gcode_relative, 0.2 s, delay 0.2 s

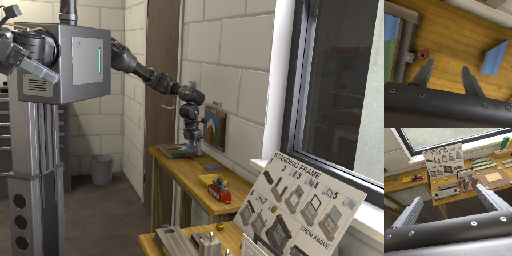R 349 -509 481, 75 44 -50, 54 -84 7, 110. L 448 465 65, 17 16 -97, 69 -73 1, 57. Base. Camera 871 -1220 558, -25 94 -21, 96 27 5

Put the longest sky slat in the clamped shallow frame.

T2 G91 G1 X28.1 Y-25.1 Z-3.2 A-3.3 B3.0 C0.7 S57.2
